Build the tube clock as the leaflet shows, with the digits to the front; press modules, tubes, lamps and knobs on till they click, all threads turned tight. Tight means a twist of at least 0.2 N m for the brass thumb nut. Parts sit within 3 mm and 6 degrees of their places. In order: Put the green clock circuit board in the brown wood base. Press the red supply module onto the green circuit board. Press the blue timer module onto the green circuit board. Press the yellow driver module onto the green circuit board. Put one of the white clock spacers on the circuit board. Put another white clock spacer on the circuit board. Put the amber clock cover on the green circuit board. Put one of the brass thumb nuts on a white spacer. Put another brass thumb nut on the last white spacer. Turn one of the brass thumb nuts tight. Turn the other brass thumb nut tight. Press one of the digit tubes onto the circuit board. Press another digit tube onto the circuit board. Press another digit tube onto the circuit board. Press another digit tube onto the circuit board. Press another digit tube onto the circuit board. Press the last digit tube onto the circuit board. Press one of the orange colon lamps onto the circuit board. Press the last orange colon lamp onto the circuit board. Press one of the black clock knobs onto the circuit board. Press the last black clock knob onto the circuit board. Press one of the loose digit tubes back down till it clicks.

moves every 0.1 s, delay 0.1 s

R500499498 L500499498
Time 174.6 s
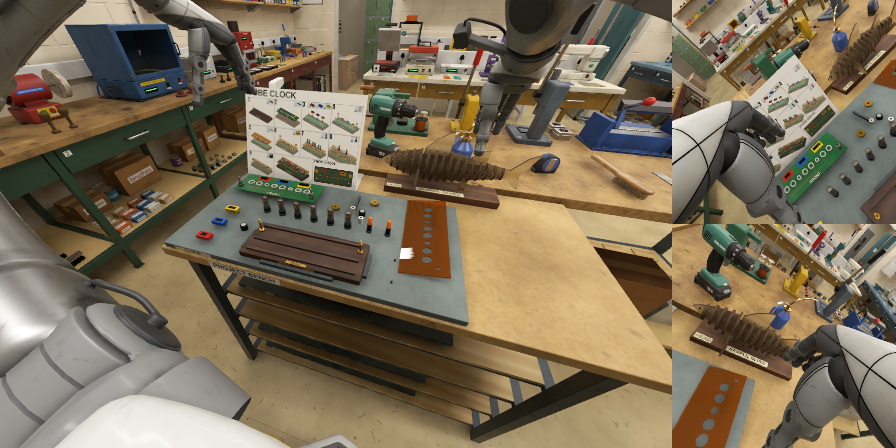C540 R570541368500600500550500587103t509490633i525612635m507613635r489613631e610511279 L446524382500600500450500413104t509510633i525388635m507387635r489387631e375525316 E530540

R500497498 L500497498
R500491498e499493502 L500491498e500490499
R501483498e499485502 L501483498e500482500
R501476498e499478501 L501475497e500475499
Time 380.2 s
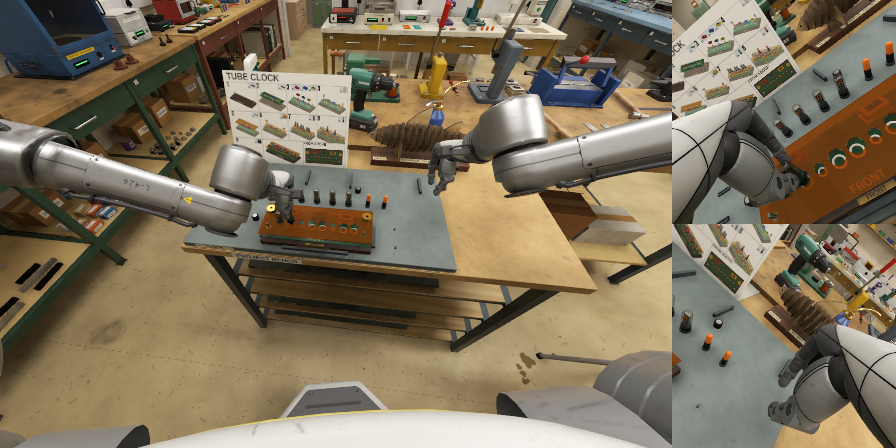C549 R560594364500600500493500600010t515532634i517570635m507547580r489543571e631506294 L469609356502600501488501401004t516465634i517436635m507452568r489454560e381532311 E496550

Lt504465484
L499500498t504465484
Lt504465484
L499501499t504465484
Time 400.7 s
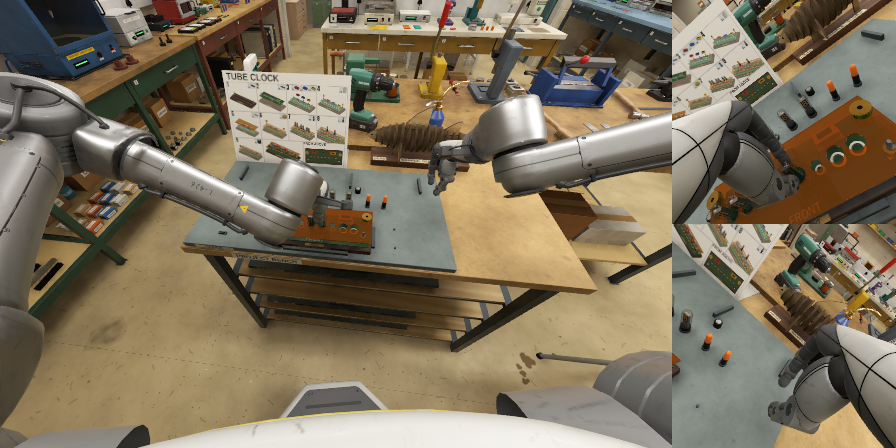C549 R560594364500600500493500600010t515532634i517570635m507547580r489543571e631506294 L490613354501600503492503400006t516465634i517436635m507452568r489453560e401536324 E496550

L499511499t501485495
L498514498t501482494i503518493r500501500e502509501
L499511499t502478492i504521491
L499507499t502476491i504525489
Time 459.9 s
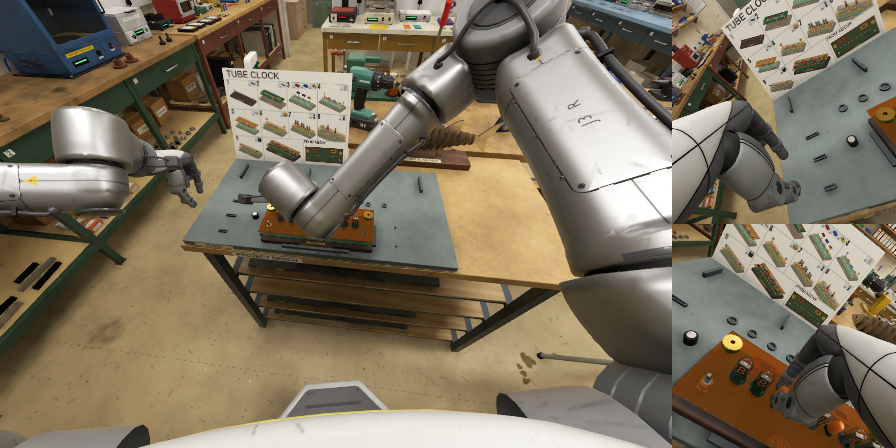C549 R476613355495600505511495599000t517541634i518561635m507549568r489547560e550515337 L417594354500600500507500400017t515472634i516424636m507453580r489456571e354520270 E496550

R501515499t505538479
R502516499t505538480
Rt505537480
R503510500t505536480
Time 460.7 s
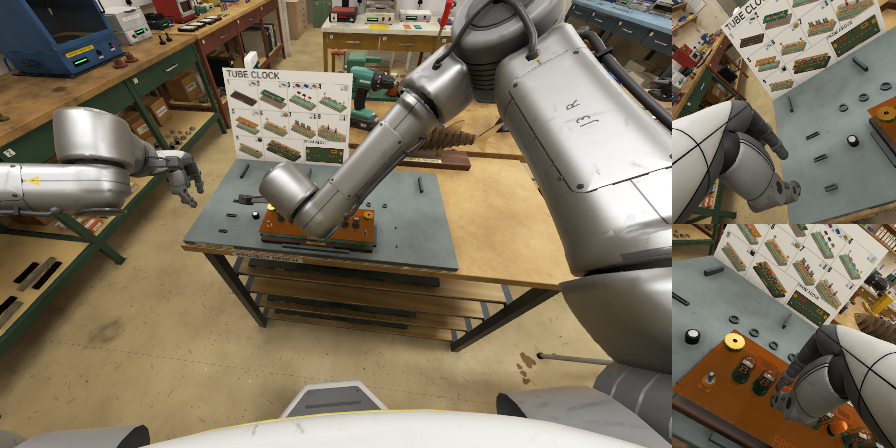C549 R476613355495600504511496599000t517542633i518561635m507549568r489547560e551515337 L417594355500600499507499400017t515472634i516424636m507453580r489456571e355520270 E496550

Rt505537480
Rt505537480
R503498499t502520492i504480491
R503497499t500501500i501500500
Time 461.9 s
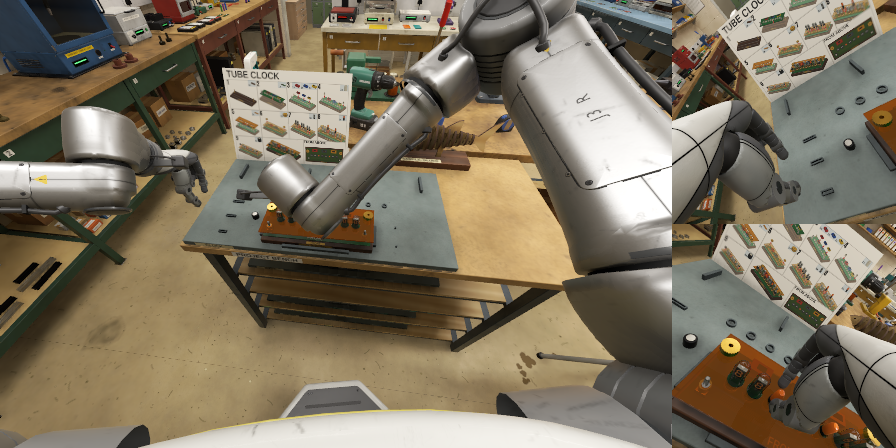C549 R477609355495600504511496599010t516533633i517569635m507549571r489545563e551513336 L420595356500600499505499400017t515472634i516424636m507453580r489456571e356520272 E496550

R528473503500498500500t500499501m499499506r500499506 L537521522501508500500e517514540
R542476504499497499500i500498500m499499505 L537526521500508500500e519517540
R553482504499497499500m500499504r500499503 L533530518500507500500e520521537
R557485505499497499500m500500502 L527534515501506500500
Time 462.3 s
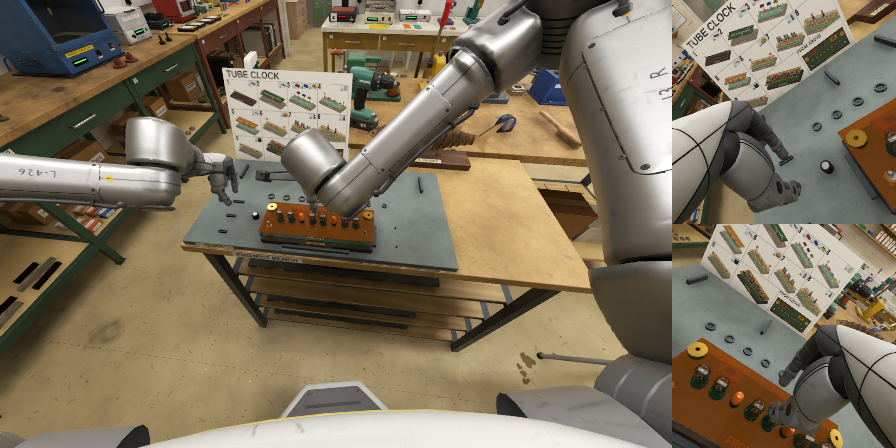C549 R489600356496600504508497600012t515531634i516571636m507547578r489544570e564505333 L434604365500600499494499400017t515472634i516424636m507453580r489456571e362525287 E496550

R557488505499496498500m500500502e559491482 L519533510501504500500
R557491505499496498500r500500501e557494479 L510527504
R557492505499496499500e557496475 L503518500
R558493505499497499500e557500472
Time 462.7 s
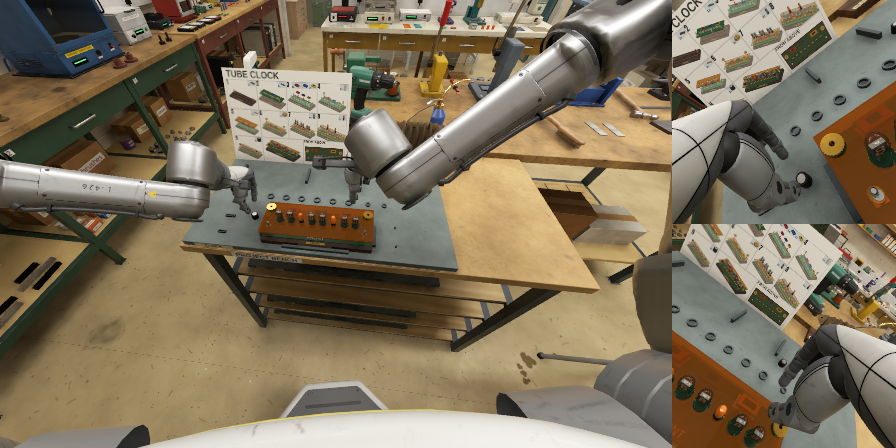C549 R513595359497600503503497600011t515531634i516571635m507546580r489544571e588501326 L440616369499600500489499401017t515472634i516424636m507453580r489456571e367534297 E496550

R558494505499497499500m500501500e554502469
R559496506499496498500e551504466
R558497506499496498500e547505464
R556499506499497499500e543505463
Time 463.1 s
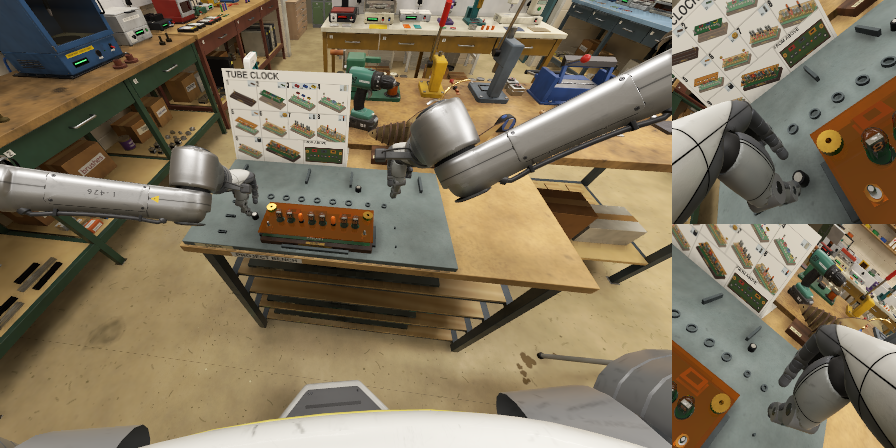C549 R536593362499600501497499600011t515531634i516570635m507547580r489544572e611501313 L440617369500600500489500401017t515472634i516424636m507453580r489456571e367536297 E496550

R548501504499497499500
R536504503
R523504502500499499500e515510488
Re507507496
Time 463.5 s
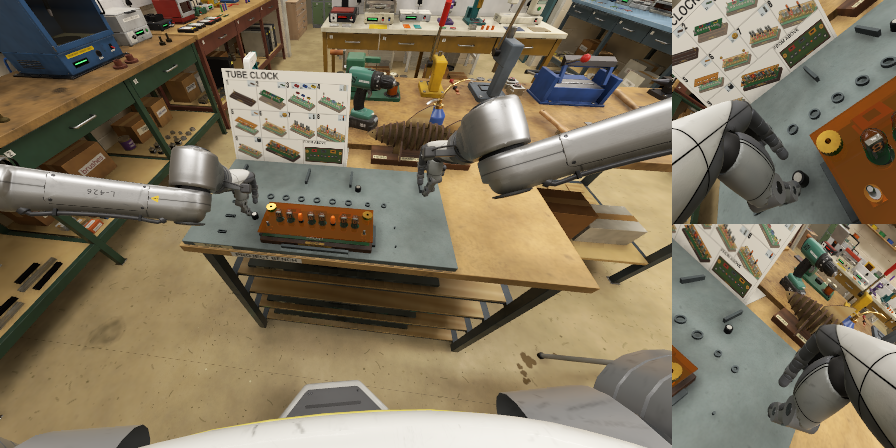C549 R554594364500600500493500600012t515531634i516570635m507547580r489544572e626504299 L440617369500600500489500401017t515472634i516424636m507453580r489456571e367536297 E496550

hold
hold
hold
L500499499
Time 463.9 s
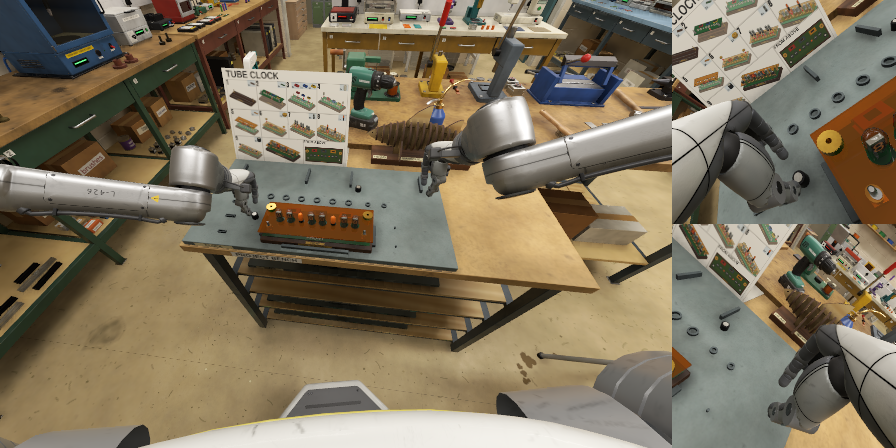C549 R556595364500600500493500600012t515531634i516570635m507547580r489544572e628505297 L440617369500600500489500401017t515472634i516424636m507453580r489456571e367536297 E496550

hold
R499499499
L499500499
hold
L499499499
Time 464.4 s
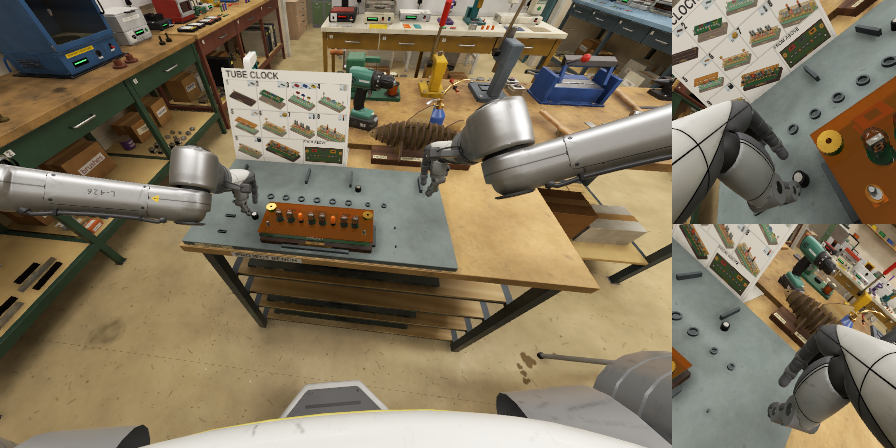C549 R555594364500600500493500600012t515531634i516570635m507547580r489544572e628505298 L440618369500600500489500401017t515472634i516424636m507453580r489456571e367536297 E496550

hold
L500501499500501500500
L500504499
L500508499500501499500
L500510499
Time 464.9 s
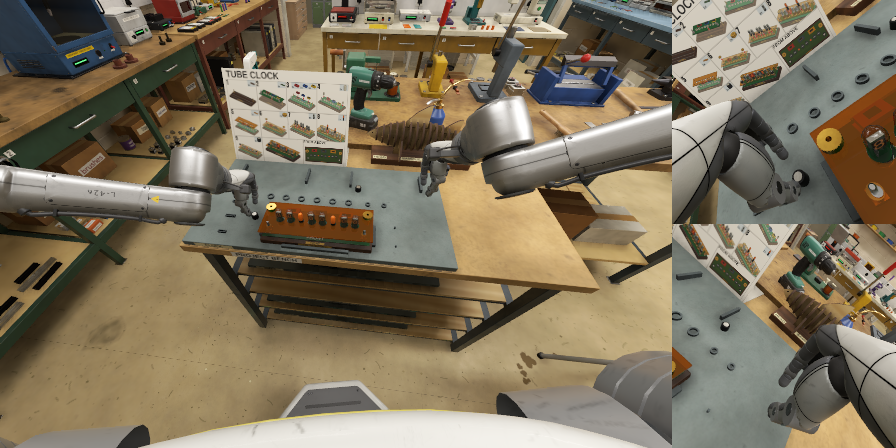C549 R555594364500600500493500600012t515531634i516570635m507547580r489544572e628505298 L440618369499600500488500401017t515472634i516424636m507453580r489456571e367536297 E496550

L500512498
L500512499
L500510499
L500507499
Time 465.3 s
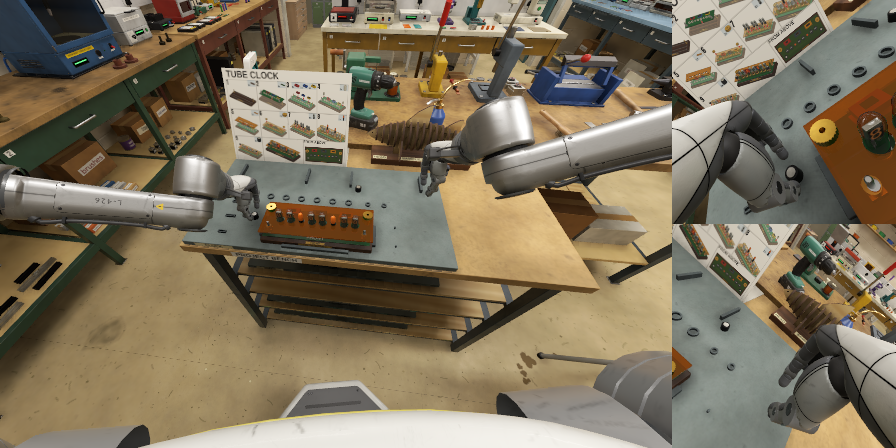C549 R555594364500600500493500600012t515531634i516570635m507547580r489544572e628505298 L440623369500600500488500401017t515472634i516424636m507453580r489456571e367540297 E496550

L500503499
hold
hold
Lt500499500i500502500
Lt501496500i500505500
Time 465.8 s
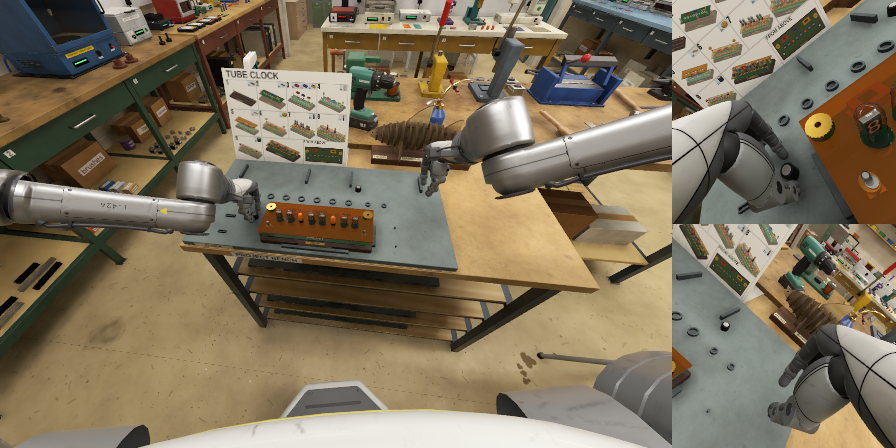C549 R555594364500600500493500600012t515531634i516570635m507547580r489544572e628505298 L440625369500600500488500401017t515472634i516424636m507453580r489456571e367542298 E496550

Li500506500
Lt500496500i500506499
Lt500497500i500506499
Lt500497500i500505500
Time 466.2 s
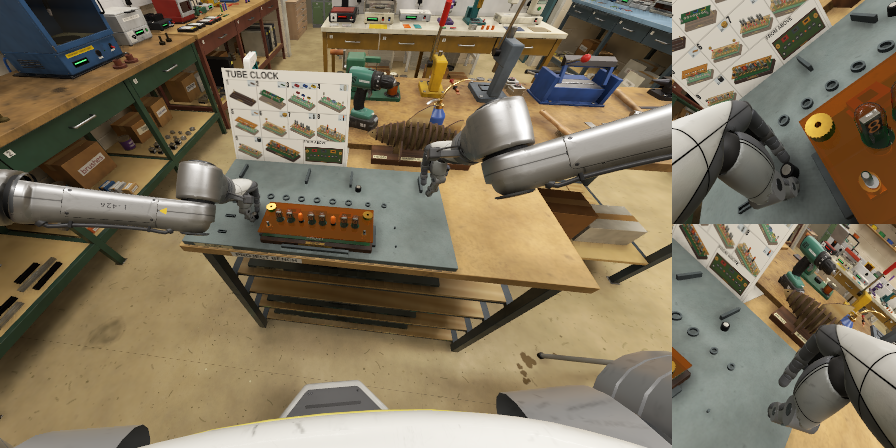C549 R555594364500600500493500600012t515531634i516570635m507547580r489544572e628505298 L440625369500600500488500401009t516467634i516431636m507453580r489456571e367542298 E496550

Lt500497500i500503500
Lt500498499i500501499
Lt502492498i502508497m500500498r500500498
Lt503486496i503514495m500500496r500500497
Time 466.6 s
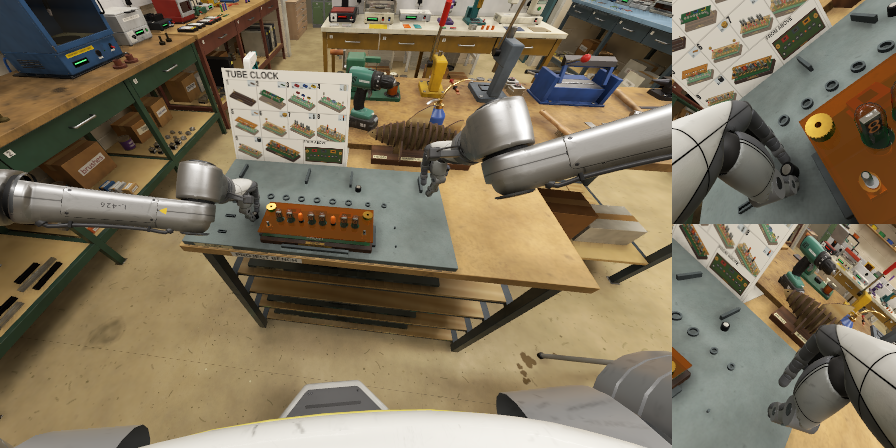C549 R555594364500600500493500600012t515531634i516570635m507547580r489544572e628505298 L440625369500600500488500401007t516466634i517433635m507453580r489456571e367542298 E496550

Lt503485495i503516494r500500497
L500493499t503485495m500500497r500500497
L501484497m500500497r500500497
L506473491m500500497r500500497e501482499
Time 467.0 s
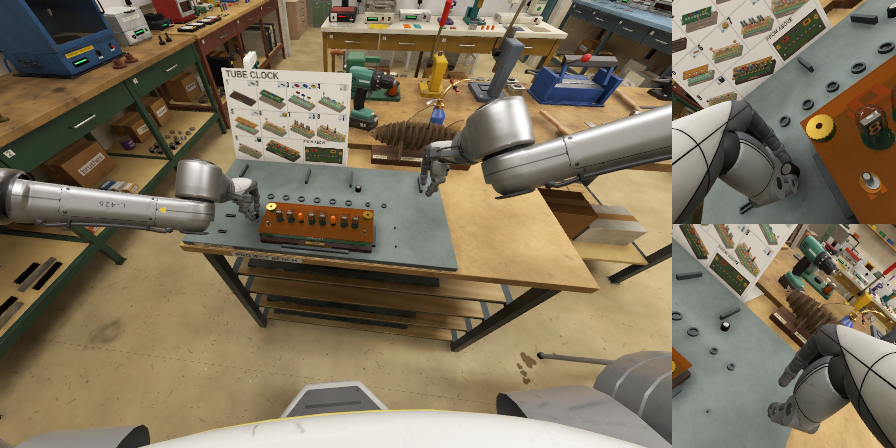C549 R555594364500600500493500600012t515531634i516570635m507547580r489544572e628505298 L440624369500600500488500401005t516465634i518435635m507453576r489456567e367541297 E496550

L514465484t501485495i501516495m500500497r500499497e501477499
L521463476t501485495m500500497r500499497e504477501
L526466471t501485495m500500497r500499497
L527475469t502485495m500500497
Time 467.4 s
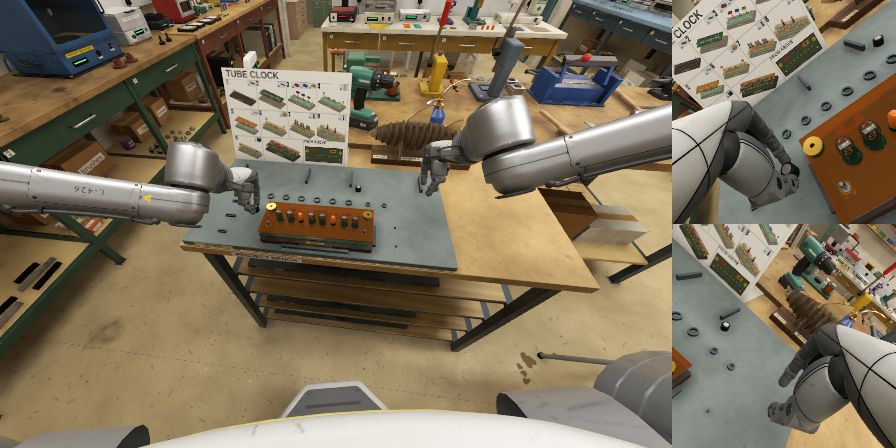C549 R555594364500600500493500600012t515531634i516570635m507547580r489544572e628505298 L446610362501600500488500401005t516465634i517435635m507453572r489455563e367533296 E496550

R500499499 L526485471t502485495m500500497r500499498
L517499480499499500500t502485495m500499498
L509509489t502485495m500499498r500499499
L503509495t502485495m500499499
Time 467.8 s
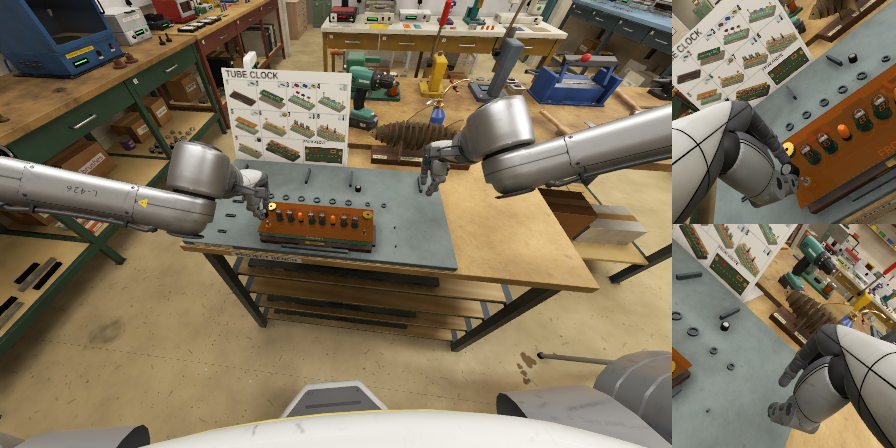C549 R555594364500600500493500600012t515531634i516570635m507547580r489544572e628505298 L454606353500600500489500401005t516465634i517435635m507452568r489454560e369530299 E496550

L501504498t502485495
Lt502485495
Lt502485495
Lt502485495
L499501499t502485495
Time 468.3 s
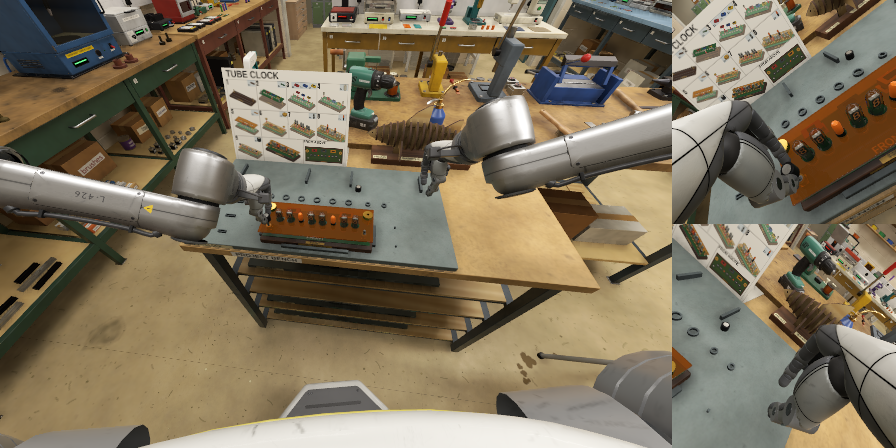C549 R555594364500600500493500600012t515531634i516570635m507547580r489544572e628505298 L455608352500600500489500401005t516465634i517435635m507451568r489454560e370532300 E496550

L498504499501501500500t502485495
L498505499t502485495
L499504499t502485495
L500503499t502485495
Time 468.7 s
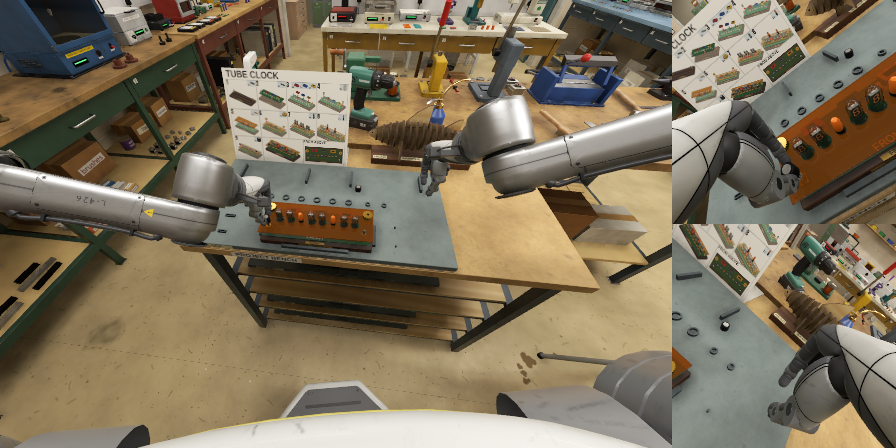C549 R555594364500600500493500600012t515531634i516570635m507547580r489544572e628505298 L455610352500600500488500401005t516465634i517435635m507451568r489454560e369534300 E496550

L500504499t502485495
L500504499t502485495
L500503499t502485495
L500502499t502485495
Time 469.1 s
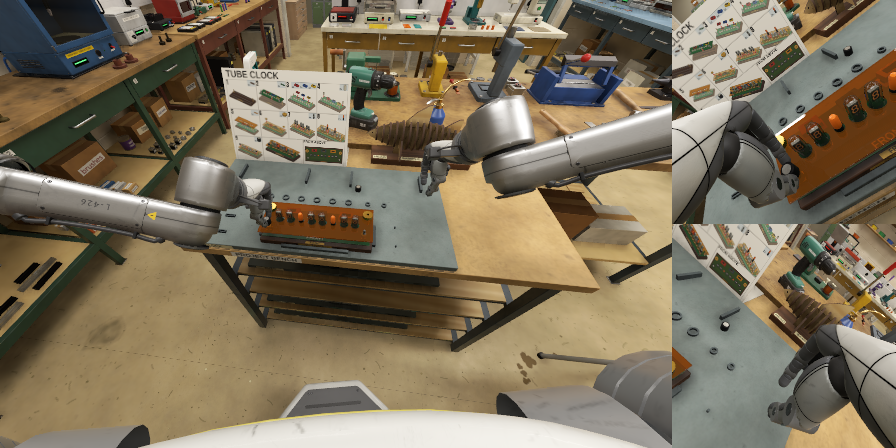C549 R555594364500600500493500600012t515531634i516570635m507547580r489544572e628505298 L455611352500600500488500401005t516465634i517435635m507451568r489454560e369535300 E496550

Lt502485495
Lt502485495
Lt502485495
Lt501488497i502513496
Lt501495499i501505499
Lt500501500i500499500
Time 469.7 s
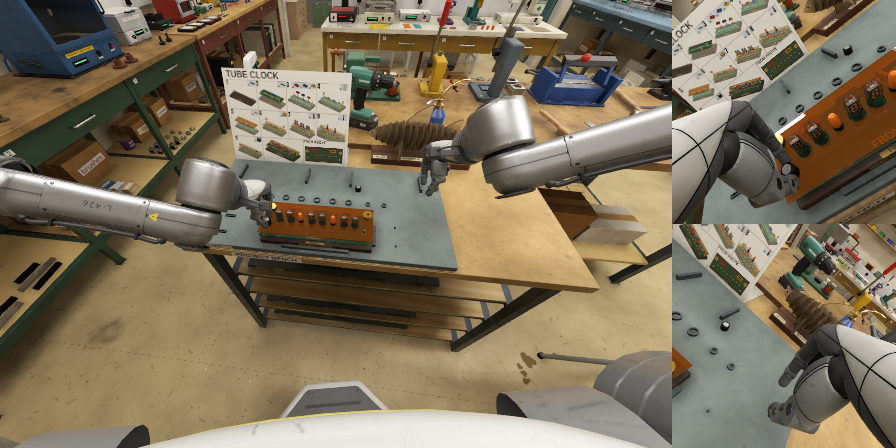C549 R555594364500600500493500600012t515531634i516570635m507547580r489544572e628505298 L455612352500600500488500401006t516465634i517435635m507451568r489454560e369536300 E496550

hold
hold
Lt500501500i500499500
Lt500502500i500498500
Lt500503500i500497500
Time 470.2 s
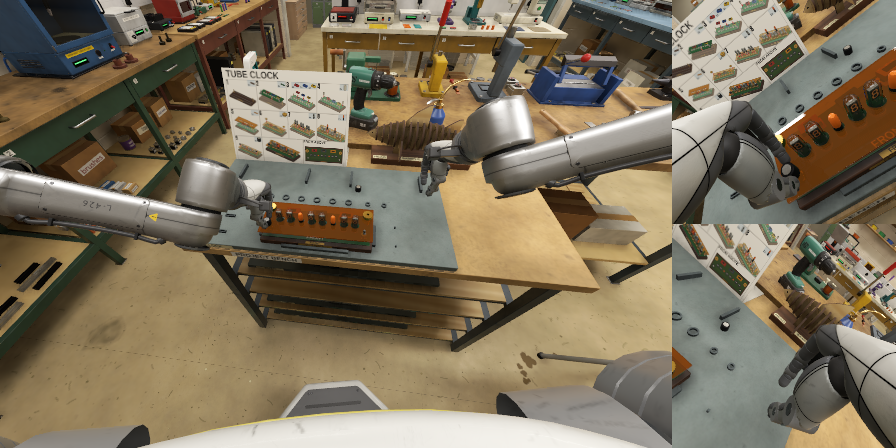C549 R555594364500600500493500600012t515531634i516570635m507547580r489544572e628505298 L455612352500600500488500401009t516467634i517433636m507451568r489454560e369536300 E496550

Lm500500502r500501502
Lt500501500i500498500r500502505
L500498499m500501507r500501506e503496502
L500492499m500501504r500501506
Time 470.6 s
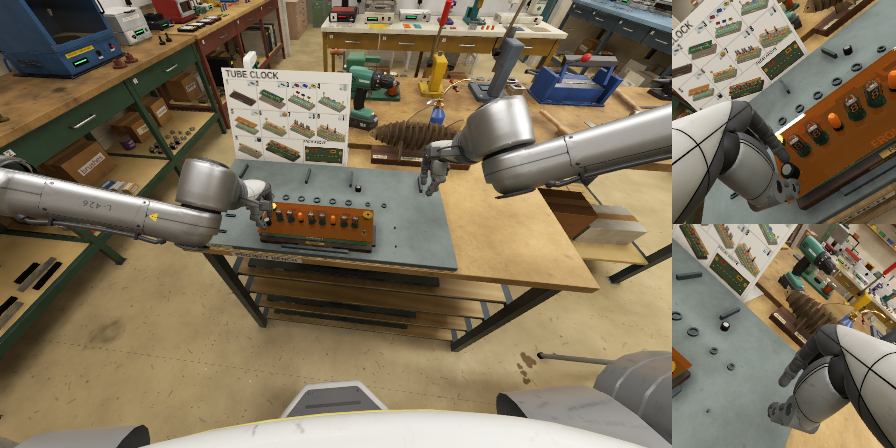C549 R555594364500600500493500600012t515531634i516570635m507547580r489544572e628505298 L455612352500600500488500401013t515470634i517430636m507452569r489455563e369536300 E496550

L500486499t500501500m500501507r500501506
L500488498i499500500m499500506
hold
L499498499r500500501
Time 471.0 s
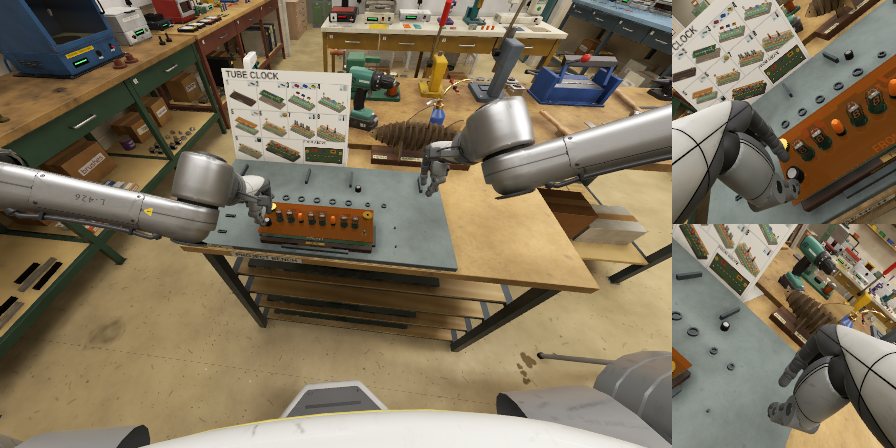C549 R555595364500600500493500600012t515531634i516570635m507547580r489544572e628505298 L455609352500600500488500401013t515470634i517429636m507453577r489456570e369533300 E496550

Lm500500502
Li500502500
Lt501496501i501506500m500500501
hold
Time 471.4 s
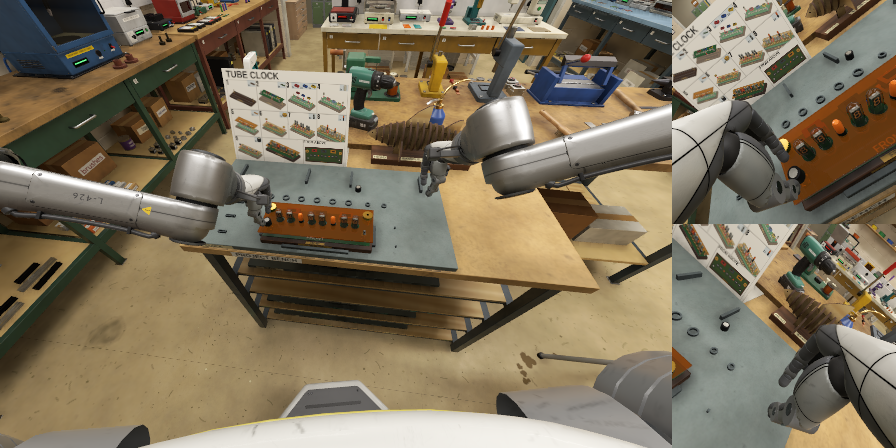C549 R555594364500600500493500600012t515531634i516570635m507547580r489544572e628505298 L455608352500600500488500401013t515470634i516429636m507453580r489456571e369532300 E496550

Lt501496500i501506500
Lt501494500i500506500
Li500506500
Lt501495500i501506500
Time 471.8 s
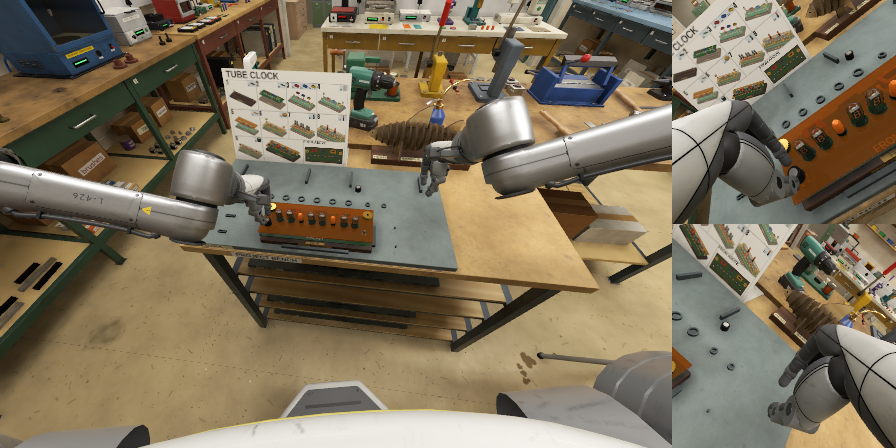C549 R555594364500600500493500600012t515531634i516570635m507547580r489544572e628505298 L455608352500600500488500401004t516465634i517437636m507453580r489456571e369532300 E496550

Lt501495500i501506500
Lt501495500
Lt501495500i500503499
hold
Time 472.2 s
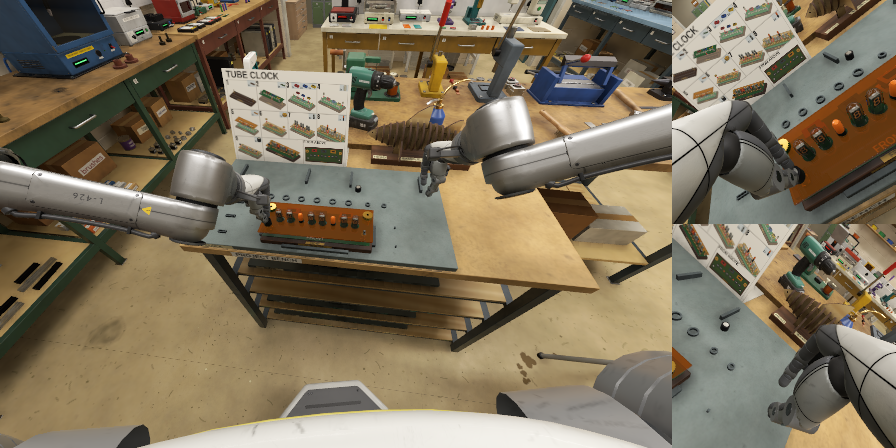C549 R555594364500600500493500600012t515531634i516570635m507547580r489544572e628505298 L455608352500600500488500401000t517459635i518443636m506453580r489456571e369532300 E496550

L500501499t501492497i502510497m500500499r500500499
L500502499500500501500t500496498i501506498m500500496r500500497
L500505500r500500497
L500507500i500503499m500500497r500500497
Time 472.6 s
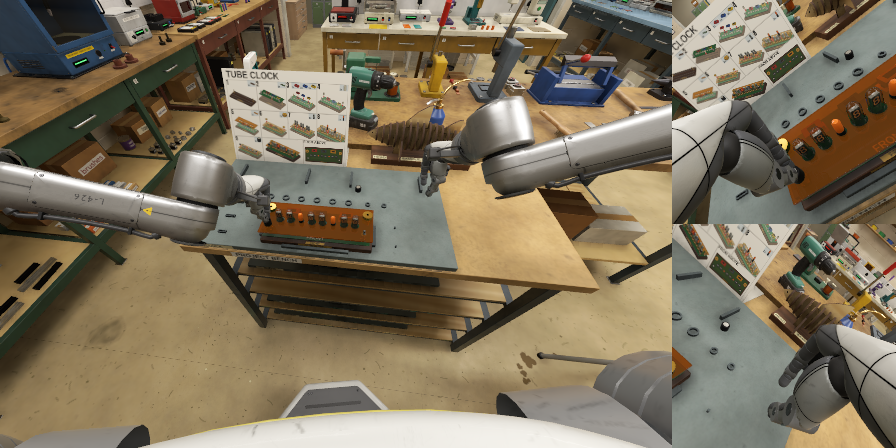C549 R555594364500600500493500600012t515531634i516570635m507547580r489544572e628505298 L455609352500600500488500401000t517457634i519445635m506453579r489456570e370533300 E496550

L500509499t501495499i499500500
L499512498t501487497i501506498
L498515498t502480493i502514494m500500499
L498519498t502483495i502511496m500500498r500499499
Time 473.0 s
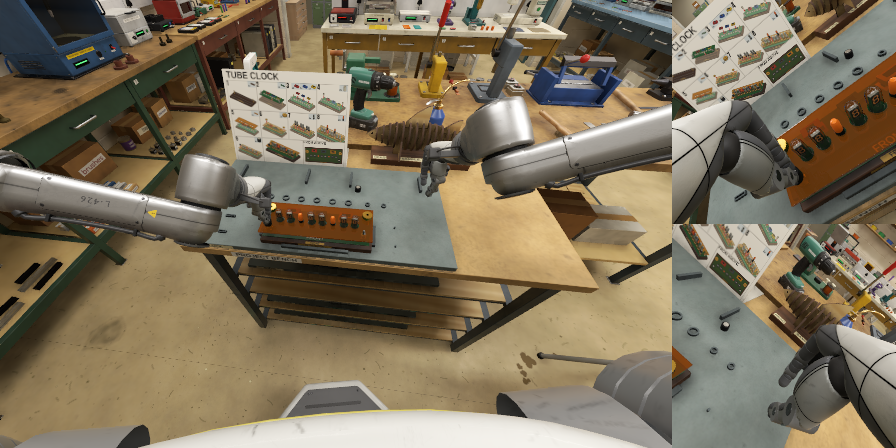C549 R555594364500600500493500600012t515531634i516570635m507547580r489544572e628506299 L455610353500600501488501401000t517459635i518447635m507453576r489456567e370534301 E496550

Lt502483494i502512495m500500499
Lt502482494i502513495m500500499r500499499
L498513499t502485495i502510496
L498505499t502482494i503513495r500500499
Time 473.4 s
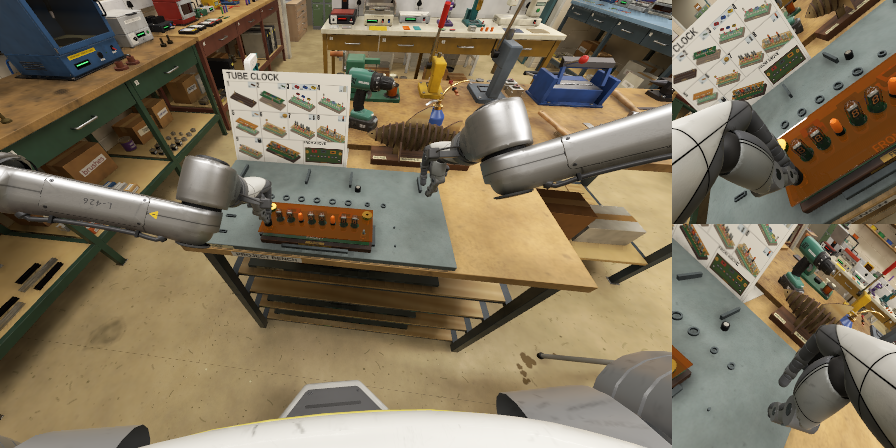C549 R555595365500600500493500600012t515531634i516570635m507547580r489544572e627506300 L455610354500600502488502401000t517458635i518447635m507453574r489455566e369535302 E496550

L498498499t501491498i501504499m500500501r500501501e501493500
L498491498t501492498i499503499m500500502
L499490497t501497499i497498500m500500503r500501503
Lt502482494i502515494r500500502
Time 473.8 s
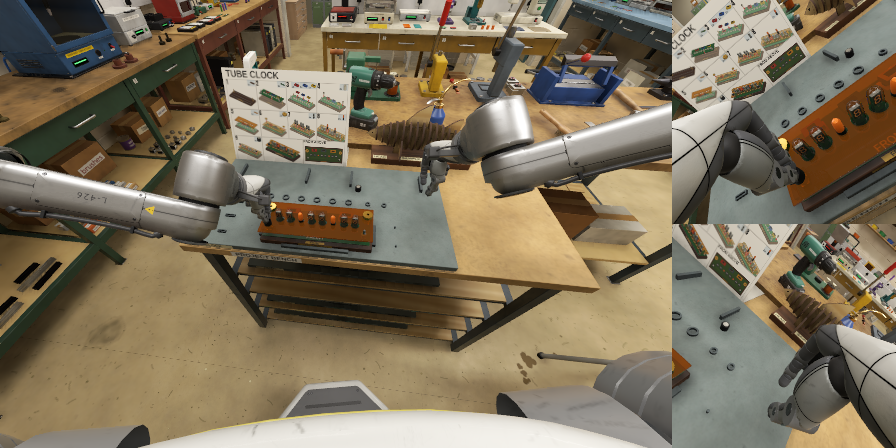C549 R555594364500600500493500600012t515531634i516570635m507547580r489544572e628505298 L455609352500600500488500401000t517457635i519446635m507453575r489456567e370532300 E496550

Lt501488496i501509497m500500499r500499500
Lt500497499i498499500m500500501r500500501
L500500500m500500502
Lm500500503r500501502
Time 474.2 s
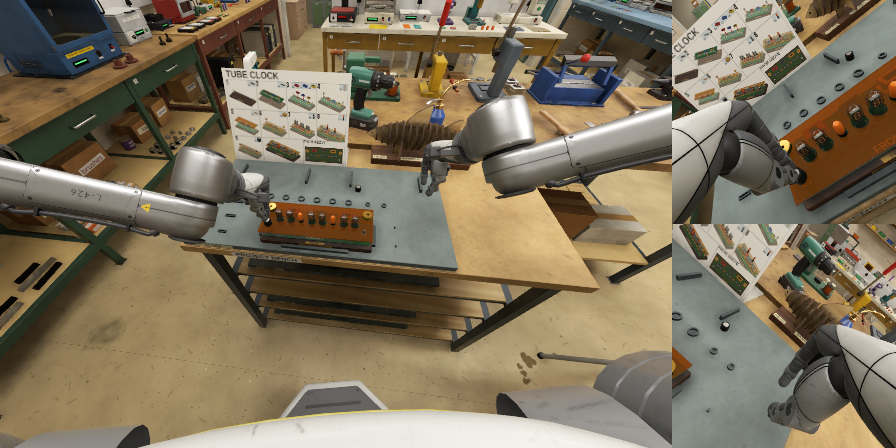C549 R555594364500600500493500600012t515531634i516570635m507547580r489544572e628505298 L455607352500600500488500401000t517458635i519446635m507453576r489456568e370531300 E496550

Li500499500m500500502r500500502
Lt501494499i500501500
L500500499
hold
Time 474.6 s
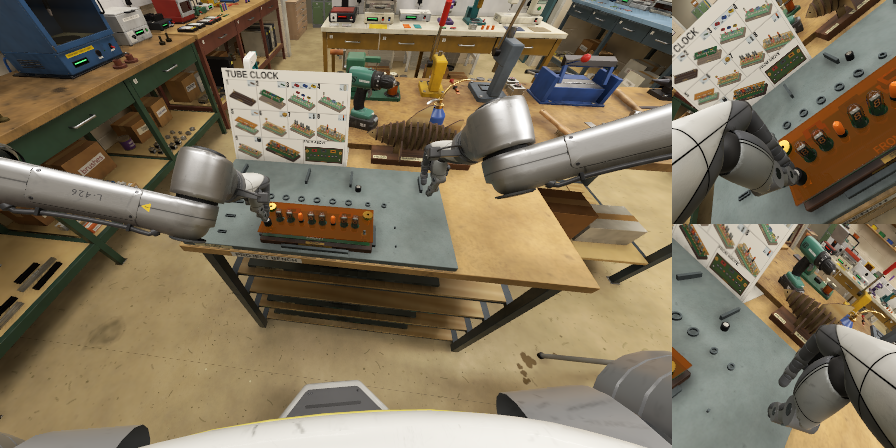C549 R555594364500600500493500600012t515531634i516570635m507547580r489544572e628505298 L455607352500600500488500401000t517458635i518445636m507453579r489456571e370531300 E496550

Lt501494498i501504499m500500498r500500498
hold
L499499499
Lm500500499r500500499
Lm500500499r500500499
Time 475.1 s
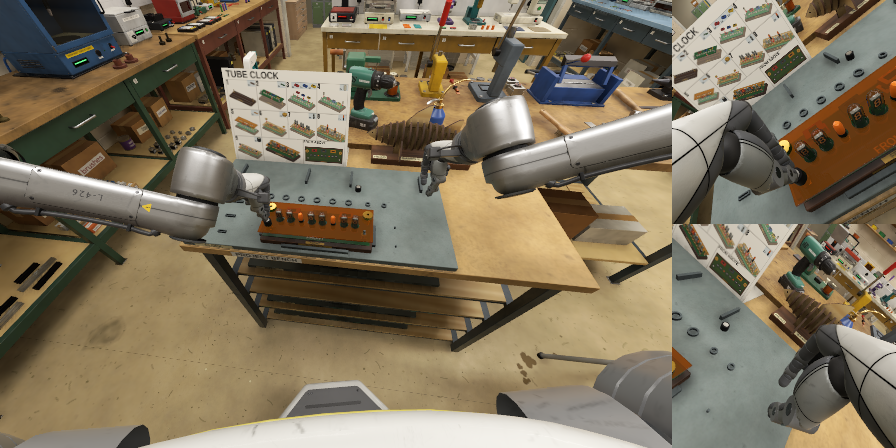C549 R555594364500600500493500600012t515531634i516570635m507547580r489544572e628505298 L455607352500600500488500401000t517457635i518444636m507453578r489456569e370531300 E496550

L500503499m500500498r500500499
L500506499r500500499
L500509499t501495498
L500510499
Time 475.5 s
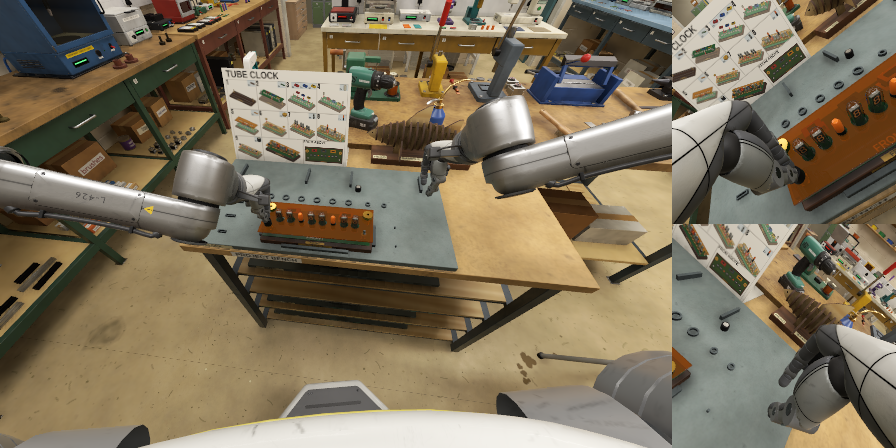C549 R555594364500600500493500600012t515531634i516570635m507547580r489544572e628505298 L455609352500600500488500401000t517457635i518444636m507453576r489456568e370532300 E496550

L500511499t502491497i501508497
L499516498t504477491i504524489m500500499r500499499
L499521499t507465483i507535480m500500497r500499497
L499525498t508463482i508537478
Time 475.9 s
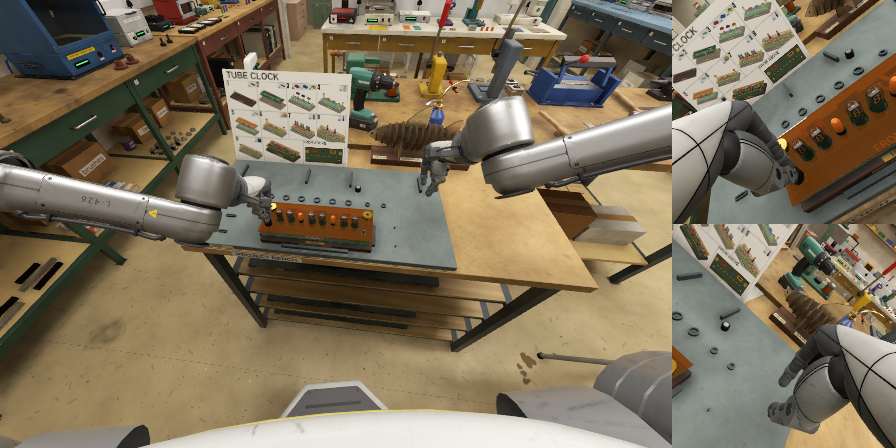C549 R555594365500600500493500600012t515531634i516570635m507547580r489544572e628506299 L455610354500600502488502401000t517457635i518445636m507453575r489456567e370534302 E496550

L499526498t505462481m500500497r500499497
L499525498t505462481m500500497r500499497
L499518498t505462481m500500497
L499509498t505462481m500499497r500499497
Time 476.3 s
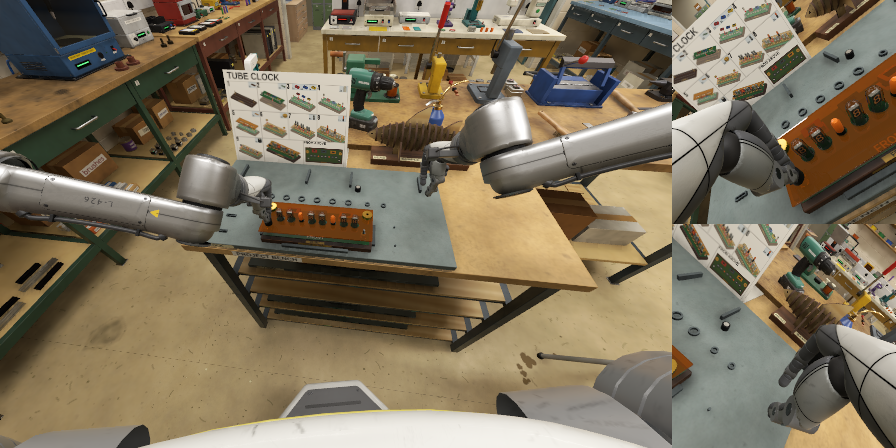C549 R555595365500600500493500600012t515531634i516570635m507547580r489544572e627506300 L455610354500600502488502401000t517457635i518446635m507453571r489454563e370535303 E496550

L499501498t505462481e500495500
L499493497t505462481i508535479
L499491497t505464483i507532481
Lt502482494i502512495r500500501
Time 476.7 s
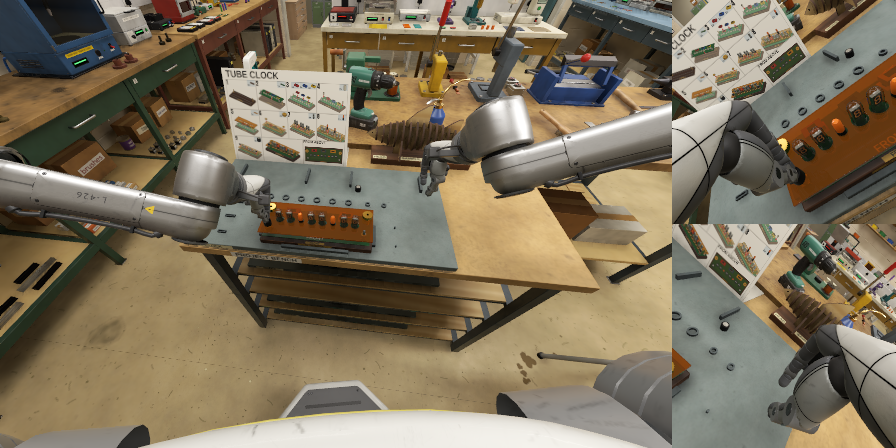C549 R555595364500600500493500600012t515531634i516570635m507547580r489544572e628505298 L455608352500600500488500401000t517457635i518448635m507452568r489453560e370532300 E496550

Lt502482494i502513495m500500502r500501502
Lt504470487i505525487m500500503r500501503
Lt502481493i503517493
Lt501486495i502511496m500500502r500501502
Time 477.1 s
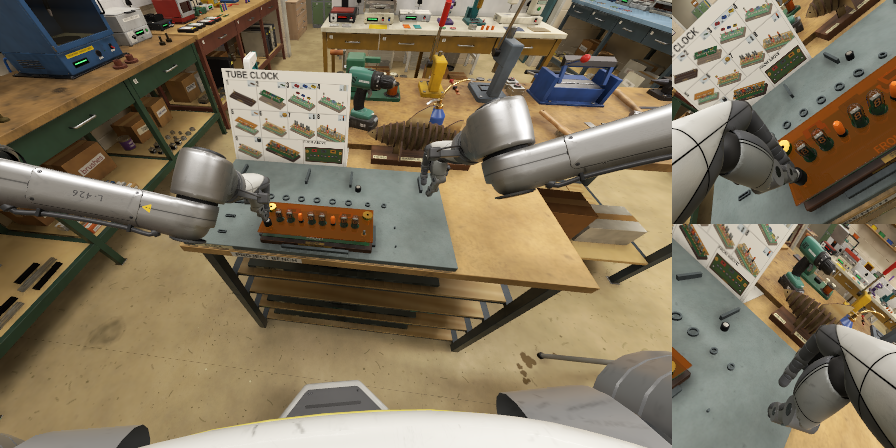C549 R555594364500600500493500600012t515531634i516570635m507547580r489544572e628505298 L455608352500600500488500401000t517456635i518446635m507452571r489454563e370531300 E496550

L500499499t502484494i502513494m500501502
Lt502488496i500510496m500500498r500499498
L501498499t502489496i501509496m500499497r500499497
L506491503t501496497i500503498m500500499r500501500
